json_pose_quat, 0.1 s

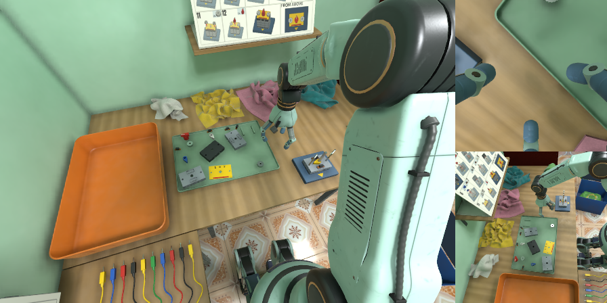R 446 -76 79, -12 -2 -99, 94 32 -12, 80, tips 0 -48 147, 42 24 147, -42 24 147. Base. Camera 47 197 633, 55 -10 -83, -18 -98 0
{"arm": {"position": [0.446, -0.076, 0.079], "rotation": [0.045, -0.582, -0.811, 0.043], "gripper": 0.080, "thumb": [0.000, -0.048, 0.147], "index": [0.042, 0.024, 0.147], "middle": [-0.042, 0.024, 0.147]}, "base": [0.000, 0.000, 0.000]}

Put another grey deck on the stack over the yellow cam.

{"arm": {"position": [0.473, -0.025, 0.071], "rotation": [0.028, -0.709, -0.704, 0.031], "gripper": 0.081}}
